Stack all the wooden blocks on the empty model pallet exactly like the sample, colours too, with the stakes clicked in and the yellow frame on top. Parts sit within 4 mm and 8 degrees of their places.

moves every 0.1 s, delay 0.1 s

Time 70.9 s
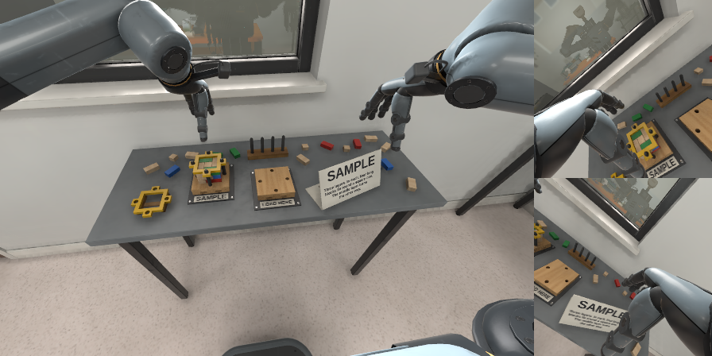C546 R562563349499600500487500599096t517487622i529606624m506607625r482607621e618519249 L461570365500600500514500401096t517513622i529394623m506393625r482393621e395533284

hold
R500498500 L500498500
R500494500e500494500 L500494500e500494500
R500488500e500487500 L500488500e500488500
R500483499e500482500 L500483499e500482500
R500479499e500480500 L500478499e500479500
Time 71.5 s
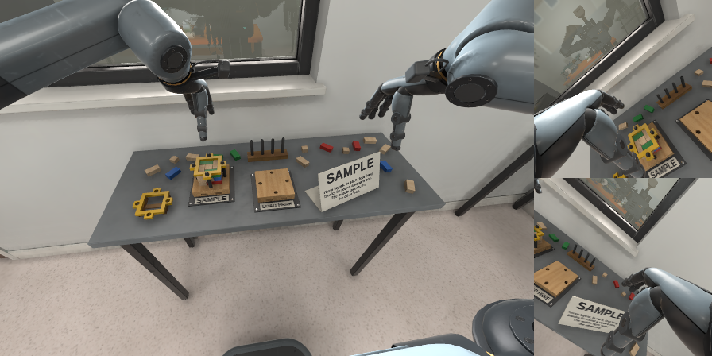C546 R562563349499600500487500599096t517487622i529606624m506607625r482607621e618520249 L461570365500600500514500401096t517513622i529394623m506393625r482393621e395534284

R500474500e500479501 L500473500e501477500
R500475500e500480501 L500475500e501478500
R500478500e500480500 L500478500e500480500
R500479500e500480500 L500480500e500480500
R500481500e500480500 L500481500e500480500
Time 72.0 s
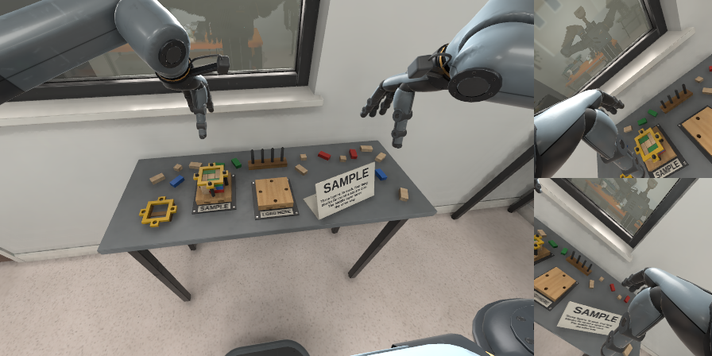C546 R562561349499600500487500599096t517487622i529606623m506607625r482607621e618520249 L461568365500600500514500401096t517513622i529394623m506393625r482393621e395534284

R500481500e500480500 L500481500e500480500
R500479500e500480500 L500480500e500480500
R500480500e500480500 L500480500e500480500
R500481499e500480500 L500480500e500480500
R500480499e500480500 L500480500e500480500
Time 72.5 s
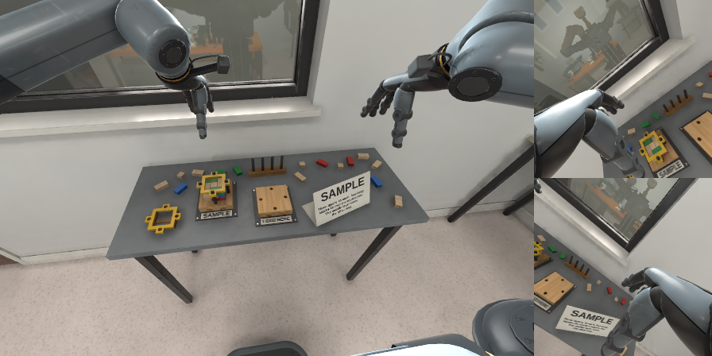C546 R562562349499600500487500599096t517487622i529606623m506607625r482607621e618520249 L461568365500600500514500401096t517513622i529394623m506393625r482393621e396533284

R500479500e500479500 L500480499e500480500
R500480500e500479500 L500480499e500480500
R500479500e500479500 L500479500e500479500
R500479500e500479500 L500479500e500479500
R500480500e500479500 L500480500e500479500
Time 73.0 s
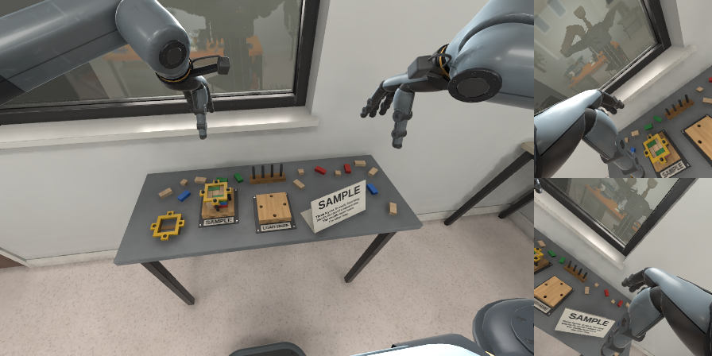C546 R562562349499600500487500599096t517487622i529606623m506607625r482607621e618520249 L461568365500600500514500401096t517513622i529394623m506393625r482393621e396534284

R500482500e500479500 L500482500e499480500
R500488500e500481499 L500487500e499483500
R499494500e500488499 L500493500
Re500497500
R500499500
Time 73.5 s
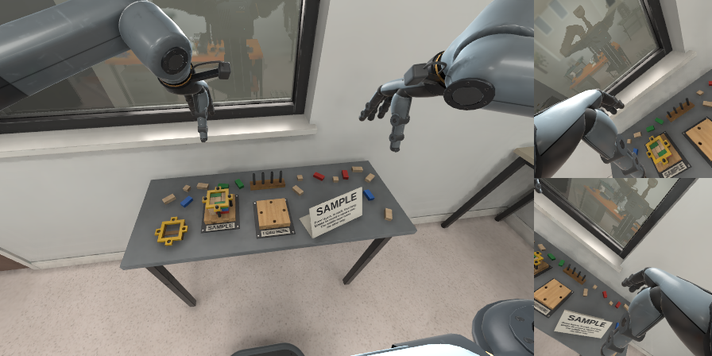C546 R562564349499600500487500599096t517487622i529606623m506607625r482607621e618519249 L461570365500600500514500401096t517513622i529394623m506393625r482393621e395533285

hold
hold
hold
L500500499
L503502499500500498500
L507505498499500494500
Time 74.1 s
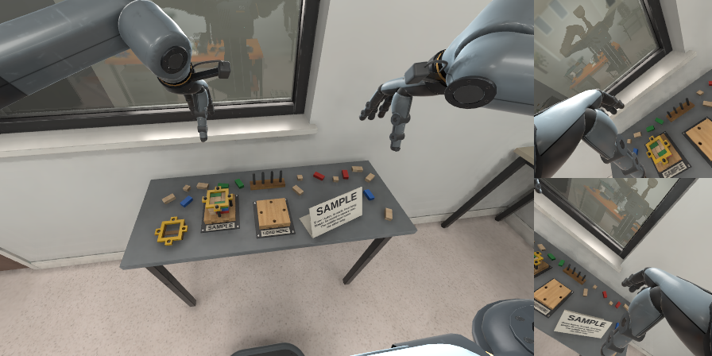C546 R562563349499600500487500599096t517487622i529606623m506607625r482607621e618519249 L461570365501600500514500401096t517513622i529394623m506393625r482393621e395533285

L512507495498500490500
L516509493497500487500
L520510491496499483500
L525511489495499478500
L528509486494498474500
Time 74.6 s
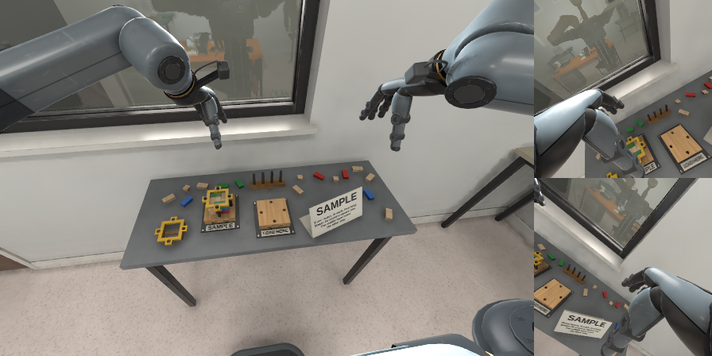C546 R562563349499600500487500599096t517487622i529606623m506607625r482607621e618519249 L471574361525597495514491401096t517513622i529394623m506393625r482393621e393538284

L530505485492496471500
L530501484489493467500
L529495484487491463500
L524488485486490460500e488525485
L518481487483487458500e488528482
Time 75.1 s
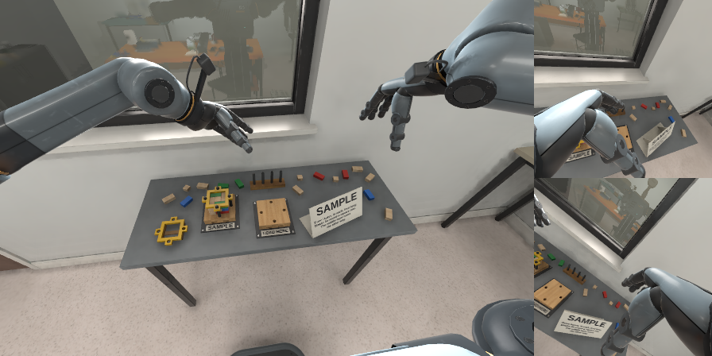C546 R562563349499600500487500599096t517487622i529606623m506607625r482607621e618519249 L489574353576563486512465407096t517513622i529394623m506393625r482393621e389551280

L509475492480484455500e489531480
L499472497477482453500e489530477
L486471504475480452500e490531474
L473473511473479452500e491530471
L459479516470477450500e491529467
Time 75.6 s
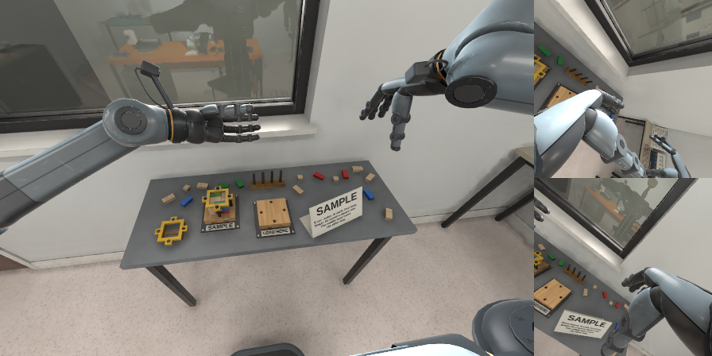C546 R562563349499600500487500599096t517487622i529606623m506607625r482607621e618519249 L489557352598482509493428431096t517513622i529394623m506393625r482393621e383566269

L445488519469475449500e492528464
L434500520469474450500
L425514519468472451500
L419529514467471452500
L416543506467470452500
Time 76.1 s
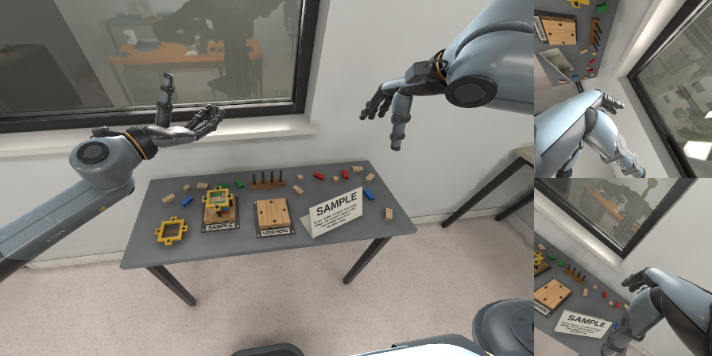C546 R562563349499600500487500599096t517487622i529606623m506607625r482607621e618519249 L452555364533439572445426462096t517513622i529394623m506393625r482393621e378579250

L418555496469469454500e500513458
L422565484470467456500e502511459
L428572472470466458500e502506460
L435575461470465458500
L443574452471463455500
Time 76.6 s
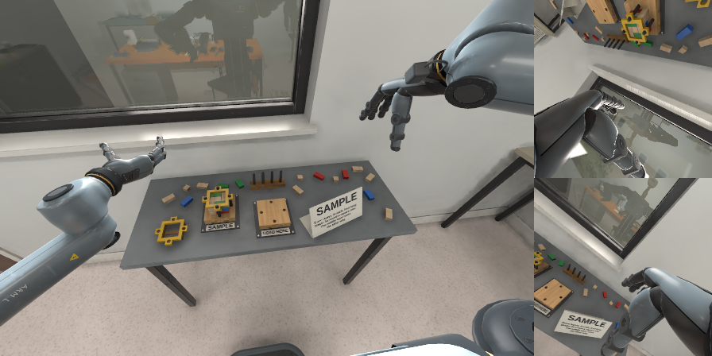C546 R562563349499600500487500599096t517487622i529606623m506607625r482607621e618519249 L407591357449499586420462453096t517513622i529394623m506393625r482393621e378583227

L454567448475461454500e504498469
L467555451480462454500e504497474
L479540460485464458500e504500481
L488529467489467461500e505502486
L494520475492470465500e504502488
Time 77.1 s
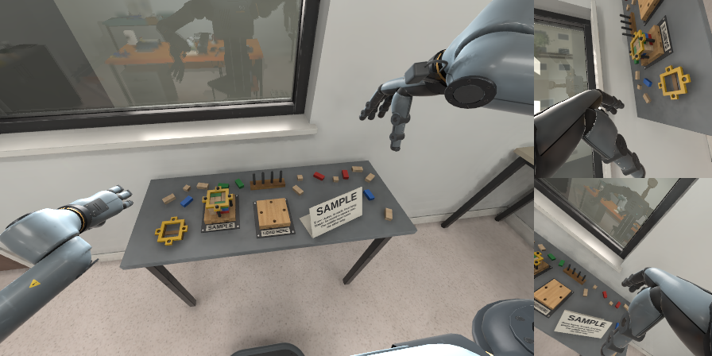C546 R562563349499600500487500599096t517487622i529606623m506607625r482607621e618519249 L387623330442575530450495413096t517513622i529394623m506393625r482393621e380583211

L497513481495473469500e503501491
L498509485496475473500e503501492
L499506488497478477500e503501494
L500504491497482480500e502501495
L501502493498485483500e502501496
